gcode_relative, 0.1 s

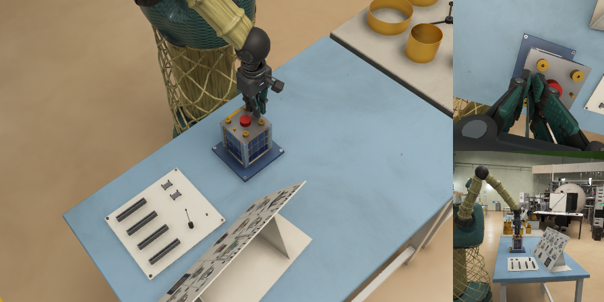R 610 -154 1058, -1 1 -100, 18 -98 -1, 7. Base. Camera 1339 -561 2056, -53 22 -82, 49 87 -8

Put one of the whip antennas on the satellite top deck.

G91 G1 X0.0 Y0.1 Z-2.5 A0.0 B0.0 C0.0 S0.0
